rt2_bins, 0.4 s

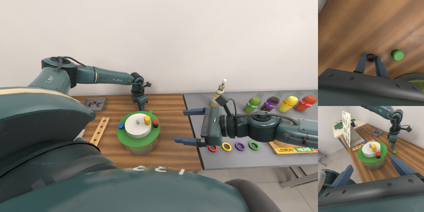R 342 114 1070, -19 87 -45, 98 22 1, 110. L 460 431 863, 1 -1 -100, -32 -95 0, 27. Base. Head 34 46. Camera 96 46 1413, 58 39 -72, 56 -83 0

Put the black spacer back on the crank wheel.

0 128 128 128 128 128 128 0 128 128 133 128 128 128 255 128 128 128 128 128
